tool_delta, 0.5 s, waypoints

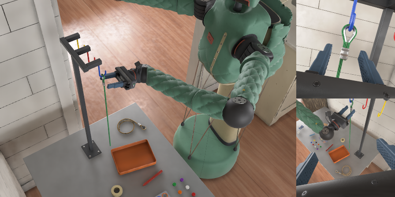R -45 875 1401, -15 50 -85, -98 -18 7, 110. L -146 1069 993, -79 -29 -54, -56 0 83, 50. Camera 1672, 2 76 65, 100 -3 0

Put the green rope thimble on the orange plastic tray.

R500499499500500500500 L495501513500500499500
